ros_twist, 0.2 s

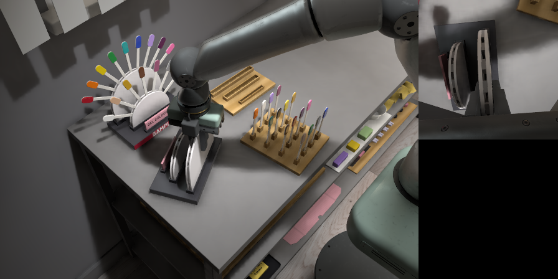R 463 340 107, 1 -2 -100, -90 -44 0, 11. Camera 21 716 793, 48 -44 -76, -71 -70 -4

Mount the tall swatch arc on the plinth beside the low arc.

twist: {linear: {x: 0.002, y: -0.005, z: -0.024}, angular: {x: 0.05, y: 0.03, z: 0.00}}
gripper: {position: 0.000}
